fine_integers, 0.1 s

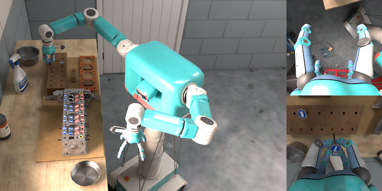R 373 -625 199, 2 0 -100, 98 21 2, 14, tips 0 -12 123, 11 0 124, 0 16 124, -9 0 124. L 460 277 311, 0 0 -100, 0 -100 0, 126, tips 0 73 123, 73 0 123, 0 -73 123, -73 0 123. Base. Camera 1070 910 1441, -52 -52 -68, -75 66 8
37257,-62544,19935,19687,24282,195,1432,0,-1205,12320,1116,0,12358,0,1567,12354,-947,0,12401,45994,27722,31121,31413,17,-32,12610,0,7273,12312,7279,0,12308,0,-7278,12309,-7281,0,12308,0,0,0

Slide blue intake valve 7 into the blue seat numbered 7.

37417,-58887,23806,19479,24028,403,1287,0,-1105,12320,916,0,12258,0,1367,12255,-647,0,12301,46003,27753,31110,31408,16,-18,12610,0,7273,12311,7279,0,12308,0,-7278,12309,-7281,0,12307,16,-2,3
